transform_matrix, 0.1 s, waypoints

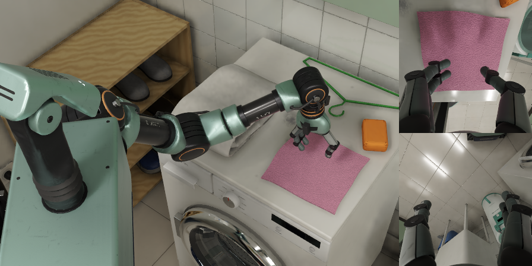R 544 -237 54, 0 0 -100, 0 100 0, 126, tips 0 -75 146, 12 74 147, -12 74 147. L 581 417 83, 14 2 -99, 73 -68 9, 55, tips 0 37 146, 12 -35 147, -12 -35 147. Camera 249 -523 1219, 2 68 -74, 99 -11 -7
right matrix: -1.000 -0.001 -0.002 0.544 -0.001 1.000 -0.002 -0.237 0.002 -0.002 -1.000 0.054; gripper: 0.126; thumb: 0.000 -0.075 0.146; index: 0.012 0.074 0.147; middle: -0.012 0.074 0.147
left matrix: 0.667 0.731 0.143 0.581 0.737 -0.675 0.016 0.417 0.108 0.094 -0.990 0.083; gripper: 0.055; thumb: 0.000 0.037 0.146; index: 0.012 -0.035 0.147; middle: -0.012 -0.035 0.147

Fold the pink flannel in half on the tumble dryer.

right matrix: -1.000 -0.001 -0.001 0.544 -0.001 1.000 -0.001 -0.237 0.001 -0.001 -1.000 0.053
left matrix: 0.666 0.731 0.146 0.582 0.737 -0.675 0.017 0.416 0.111 0.097 -0.989 0.072; index: 0.012 -0.036 0.146; middle: -0.012 -0.036 0.146
